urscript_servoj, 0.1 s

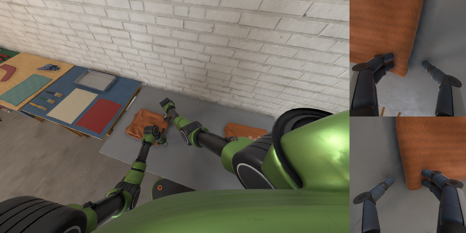R joints -14 33 43 -18 -96 -40, 611 -107 27, 13 18 -98, 56 80 22, 58, tips 0 -38 145, 12 37 147, -12 37 147. L joints -27 2 86 27 -88 79, 441 19 27, 20 14 -97, -55 -80 -23, 58, tips 0 38 146, 12 -37 147, -12 -37 147. Torso joints 740. Base. Head -15 58. Camera 101 -18 931, 51 -14 -85, -26 -97 0
servoj([-0.2364, 0.5681, 0.7447, -0.3105, -1.6727, -0.7021]) # right
rq_move(138) # right
set_thumb([0.000, -0.038, 0.145]) # right
set_index([0.012, 0.037, 0.147]) # right
set_middle([-0.012, 0.037, 0.147]) # right
servoj([-0.4628, 0.0409, 1.5012, 0.4743, -1.5420, 1.3731]) # left
rq_move(138) # left
set_thumb([0.000, 0.038, 0.146]) # left
set_index([0.012, -0.037, 0.147]) # left
set_middle([-0.012, -0.037, 0.147]) # left
set_torso([0.740])
set_base([0.000, 0.000, 0.0000])
set_head([-0.2602, 1.0133])

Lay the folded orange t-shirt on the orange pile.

servoj([-0.2467, 0.5827, 0.7196, -0.3122, -1.6560, -0.6845]) # right
rq_move(137) # right
set_middle([-0.012, 0.036, 0.147]) # right
servoj([-0.4476, 0.0442, 1.4988, 0.4742, -1.5498, 1.3599]) # left
rq_move(139) # left
set_base([0.000, 0.000, -0.0001])
